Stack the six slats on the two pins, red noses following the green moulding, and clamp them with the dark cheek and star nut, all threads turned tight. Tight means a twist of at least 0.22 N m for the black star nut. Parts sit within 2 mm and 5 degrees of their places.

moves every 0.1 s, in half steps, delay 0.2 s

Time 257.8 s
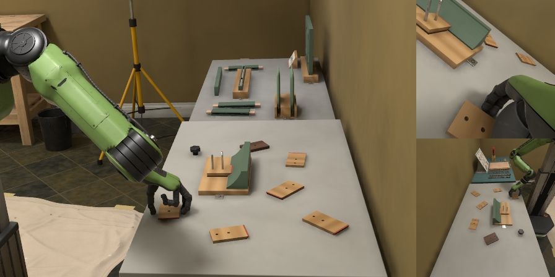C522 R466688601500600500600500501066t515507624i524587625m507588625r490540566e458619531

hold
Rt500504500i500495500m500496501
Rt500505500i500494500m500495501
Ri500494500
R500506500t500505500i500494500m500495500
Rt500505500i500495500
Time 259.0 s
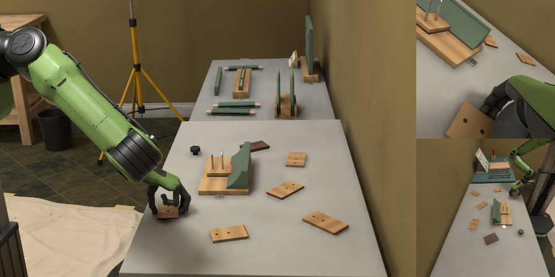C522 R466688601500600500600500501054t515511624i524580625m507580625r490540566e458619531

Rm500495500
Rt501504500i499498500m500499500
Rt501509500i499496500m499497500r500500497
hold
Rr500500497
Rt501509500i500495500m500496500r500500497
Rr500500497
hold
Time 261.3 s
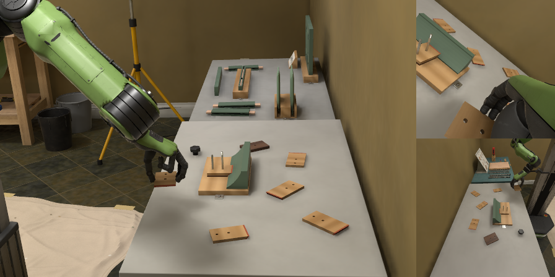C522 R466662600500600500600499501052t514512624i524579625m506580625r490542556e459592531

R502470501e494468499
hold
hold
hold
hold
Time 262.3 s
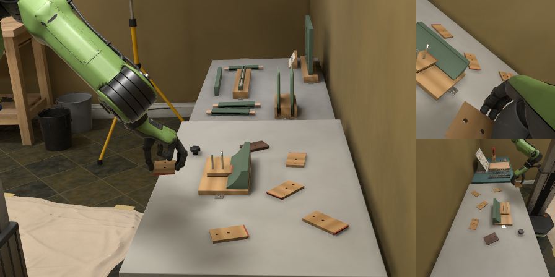C522 R466655601500600500600500502052t514512624i524579625m506580625r490542556e459585532

B525501554
B525501552
B519501539
B509500520
R501498489
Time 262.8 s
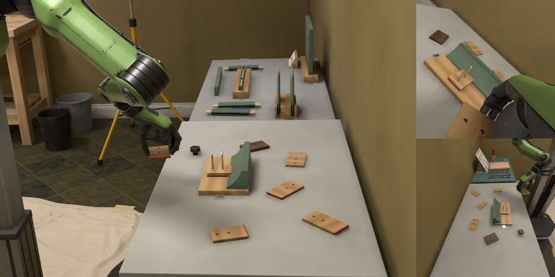C522 R459656632500600500598500519052t514512624i524579625m506580625r490542556e463586561

hold
hold
hold
R497500505
hold
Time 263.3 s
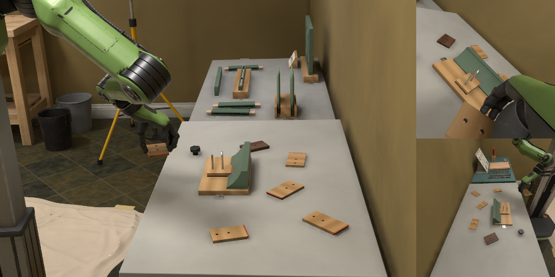C522 R459656632500600500598500519052t514512624i524579625m506580625r490542556e463585562

hold
hold
hold
hold
R513506510501488498500
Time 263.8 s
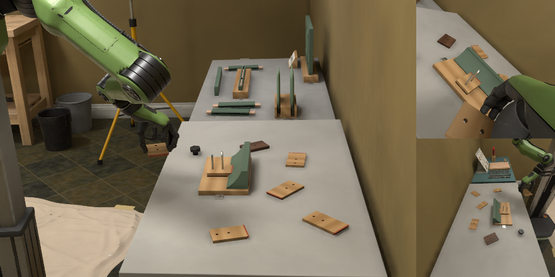C522 R459656631500600500598500519052t514512624i524579625m506580625r490542556e463585562

R530512521501474498500
R548516534502460496500
R560518546502452496500
R567516551502448496500
R568512554500446496500
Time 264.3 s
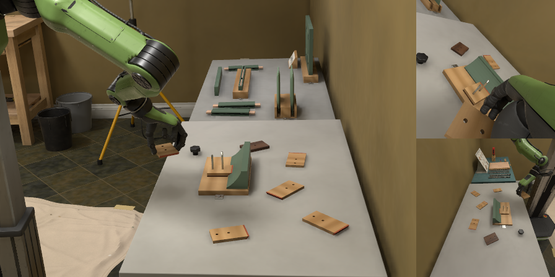C522 R468659638502600501590498543052t514512624i524579625m506580625r490542556e471576566

R567508551499446497500
R567508549498446499500
R568506543498446499500
R569502537499446502500
R567496527498446504500
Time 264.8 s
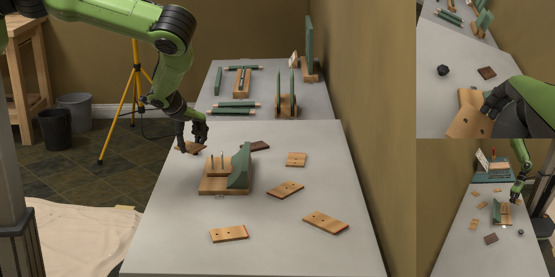C522 R486662650503600501559497581052t514512624i524579625m506580625r490542556e480561579

R565488517498448504500
R557484507499454502500
R547480500499460502500
R532482497499472502500
R521486499499482502500
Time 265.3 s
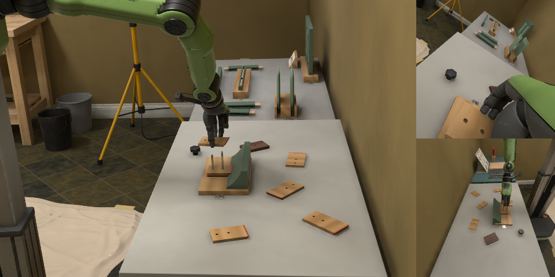C522 R501659654501600500519500598052t514512624i524579625m506580625r490542556e483554587

R508494497500492500500
R503498499
hold
hold
hold
hold
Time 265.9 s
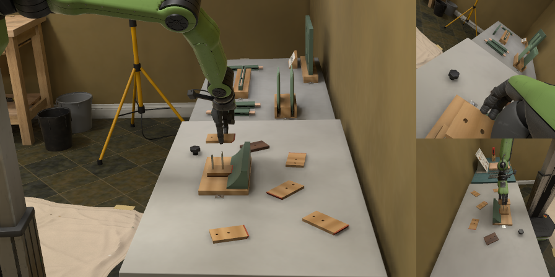C522 R504657654500600500511500599052t514512624i524579625m506580625r490542556e483553589

R498504499
R498516499e500518500
R500532500e500534500
R501542503e500542500
R501538503e501540503
R499524502e499524502
hold
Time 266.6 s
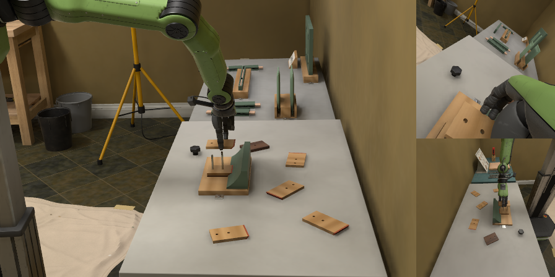C522 R504664654500600500511500599052t514512624i524579625m506580625r490542556e483560588

R498498499
hold
hold
hold
R498500499
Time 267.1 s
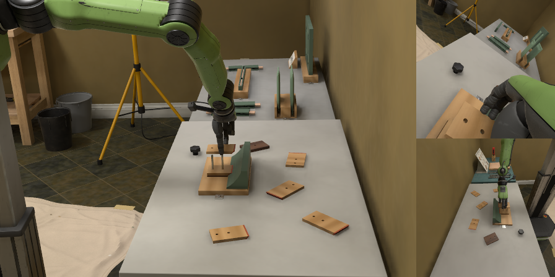C522 R504666654500600500511500599052t514512624i524579625m506580625r490542556e483561589

hold
hold
R498500499
hold
hold
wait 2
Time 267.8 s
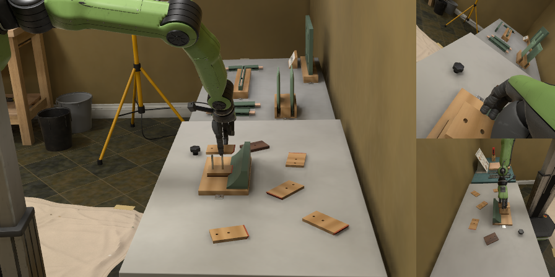C522 R504666654500600500511500599052t514512624i524579625m506580625r490542556e483561588

R499502502
R499508502
R500512500
hold
hold
hold
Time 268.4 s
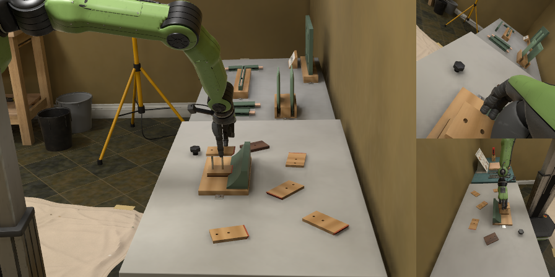C522 R504668654500600500511500599052t514512624i524579625m506580625r490542556e483563588

R498502499
R498508499e500510500
R500514500e500514500
R499510502e500512500
R499504502e500506500
hold
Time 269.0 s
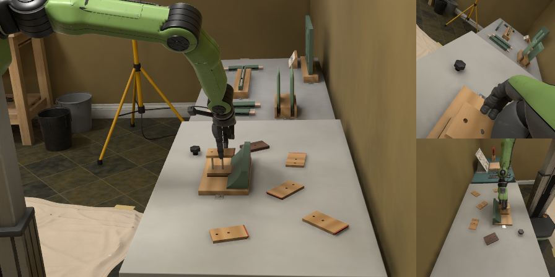C522 R504670654500600500511500599052t514512624i524579625m506580625r490542556e483565588

hold
R500502500
R500514500m500496499e500514500
R500530500e500530500
R500544500e499544497
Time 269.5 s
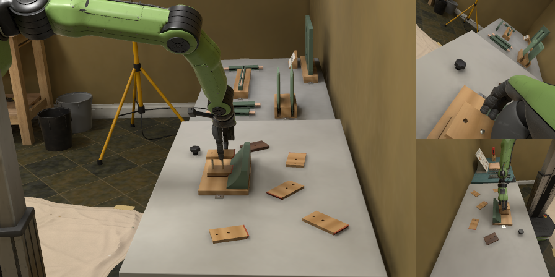C522 R504670654500600500511500599052t514512624i524579625m506580625r490542556e483566588

R500548500e501548498
R500542500e500542500
R499526502e501526503
hold
hold
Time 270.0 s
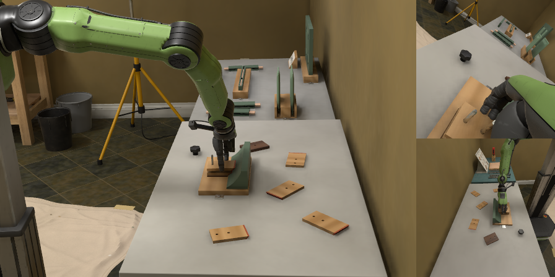C522 R504681654500600500511500599052t514512624i524579625m506579625r490542556e483577588

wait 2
Rt501507500i499497500
Rt500503500i500499500m500499500
Rt500499500i500501500m500501500
Rt500498500i500502500m500502500
Rt500497500i500503500m500503500
Rt500496500i500504500m500504500
Rt500496500i500506500m500506500r500499504
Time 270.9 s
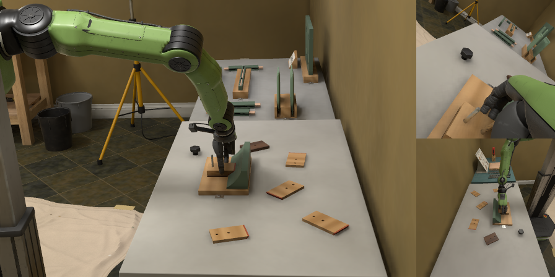C522 R504681654500600500511500599056t514510624i524581626m506581625r490542556e483577589

Rt501497500i500505500r500498506
Rt501499500r500498506
Rr500499505
Rr500500504
hold
